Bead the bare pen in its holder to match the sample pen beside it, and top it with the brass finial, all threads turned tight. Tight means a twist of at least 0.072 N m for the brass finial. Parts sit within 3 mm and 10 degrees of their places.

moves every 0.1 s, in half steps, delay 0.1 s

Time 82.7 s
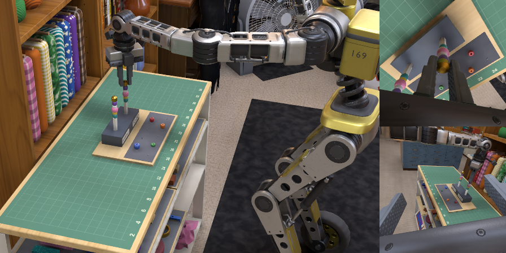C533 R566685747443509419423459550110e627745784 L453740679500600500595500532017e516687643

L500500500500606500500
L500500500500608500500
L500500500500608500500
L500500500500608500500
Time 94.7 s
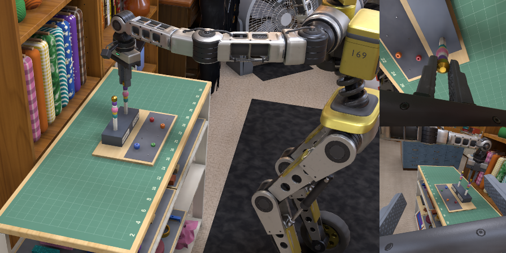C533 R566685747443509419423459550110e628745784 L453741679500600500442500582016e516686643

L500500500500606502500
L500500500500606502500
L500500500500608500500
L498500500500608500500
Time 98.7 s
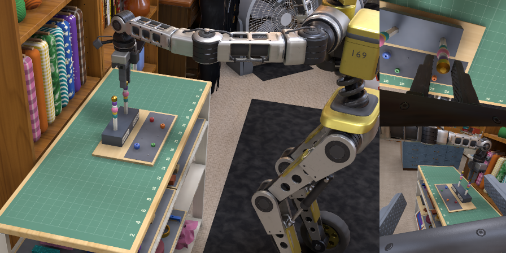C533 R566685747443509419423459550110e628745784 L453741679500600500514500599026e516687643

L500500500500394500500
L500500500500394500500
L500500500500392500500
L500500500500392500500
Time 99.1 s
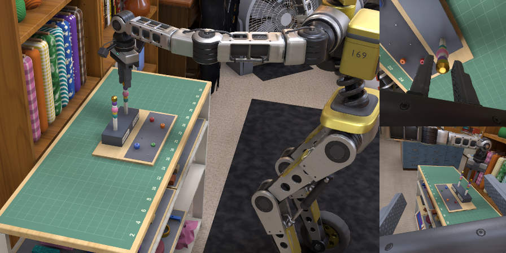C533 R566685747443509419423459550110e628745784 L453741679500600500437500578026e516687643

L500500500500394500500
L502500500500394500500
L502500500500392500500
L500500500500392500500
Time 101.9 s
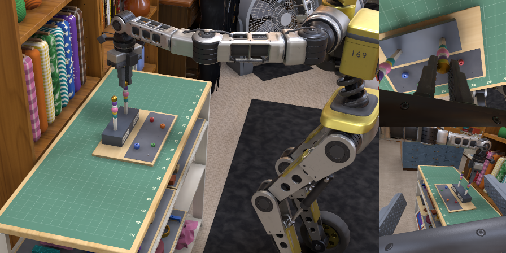C533 R566685747443509419423459550110e628745784 L453741679500600500574500568016e516687643

L498500500500608500500
L500500500500608502500
L500500500500608502500
L498500500500608500500
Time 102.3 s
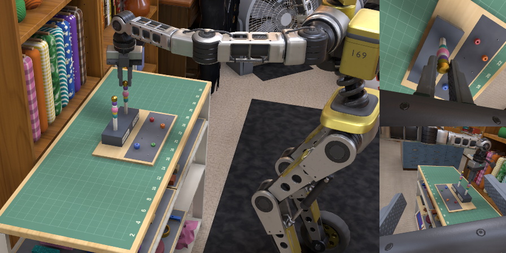C533 R566685747443509419423459550110e628745784 L453741679500600500600500503016e516687643

L498500500500608500500
L500500500500608500500
L500500500500608500500
L500500500500608500500
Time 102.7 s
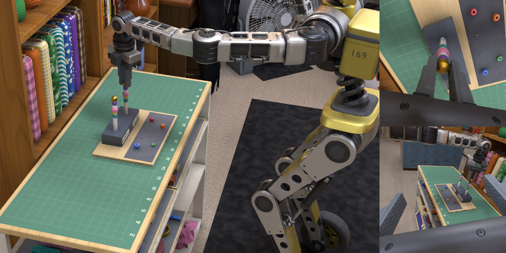C533 R566685747443509419423459550110e628745784 L453741679500600500562500422017e516687643

L500500500500608500500
L500500500500608500500
L500500500500602500500
L500500500500564500500
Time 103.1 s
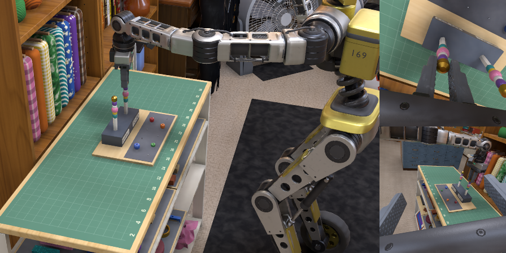C533 R566685747443509419423459550110e628745784 L453741679500600500486500401017e516686643

hold
hold
hold
L500500500500500500510
hold
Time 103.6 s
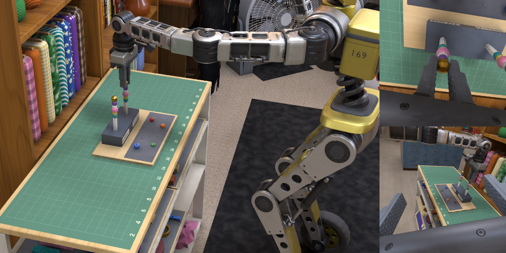C533 R566685747443509419423459550110e628745784 L453741679500600500468500405016e516686643

hold
hold
hold
hold
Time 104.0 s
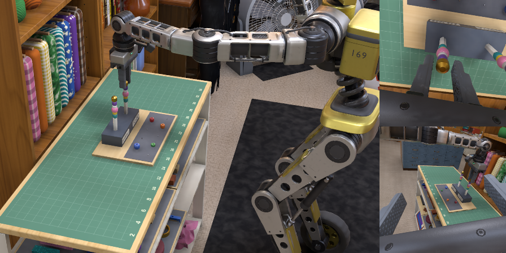C533 R566685747443509419423459550110e628745784 L453741679500600500468500405026e516686643

hold
hold
hold
hold
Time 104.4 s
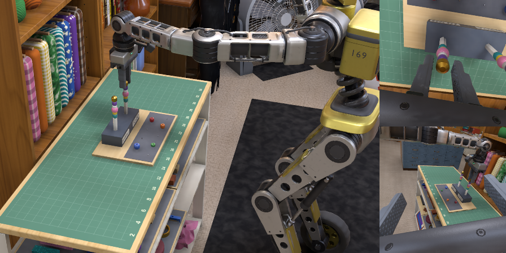C533 R566685747443509419423459550110e628745784 L453741679500600500468500405026e516686643

L500480500
L502460500500500502503
L506452499502500513500
L511452496506500523504
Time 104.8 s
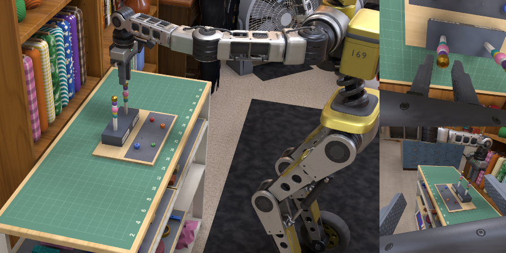C533 R566685747443509419423459550110e628745784 L453737679500600500468500405028e516684643

L528460491507500526500
L547474489507500526500
L558482486507502526503
L564482486507502526500
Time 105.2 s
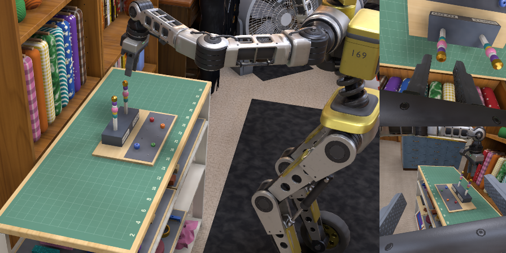C533 R566685747443509419423459550110e628745784 L459728677480598505469498405032e519682622

L568482484507500528500
L564484486507500530500
L553486488509500530505
L543488490509500528500
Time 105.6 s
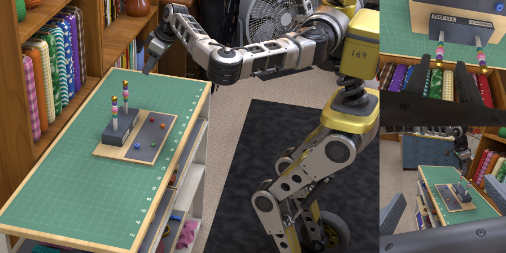C533 R566685747443509419423459549110e628745784 L472724674462592509469496405035e528683604

L534490494506502523500
L516496499502502513500
hold
hold
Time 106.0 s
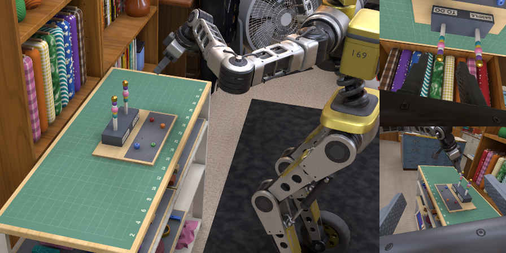C533 R566685747443509419423459549110e628745784 L480722672444582514469495405040e534684596

L500500500
hold
hold
hold
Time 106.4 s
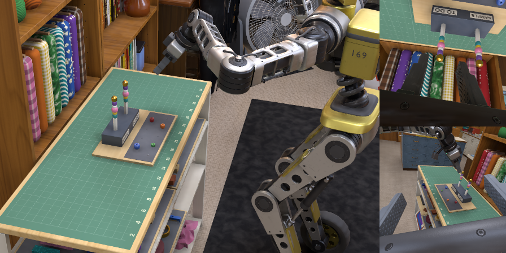C533 R566685747443509419423459550110e628745784 L480722672444582514469495405040e534684596

hold
hold
hold
hold
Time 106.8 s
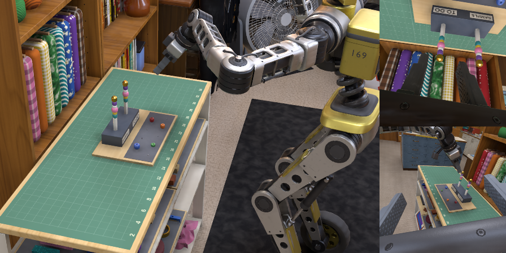C533 R566685747443509419423459550110e628745784 L480722672444582514469495405040e534684596

done
